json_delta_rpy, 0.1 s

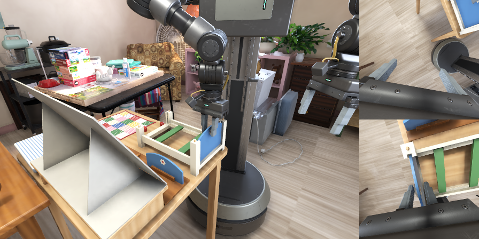R 452 -57 134, 0 0 -100, -36 -93 0, 26. L 473 244 231, 8 -15 -99, -89 -45 0, 110. Base. Camera 1055 44 491, -84 -29 -46, -31 95 -3

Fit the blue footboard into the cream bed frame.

{"right": {"position": {"x": 0.1, "y": 0.0, "z": 1.3}}}
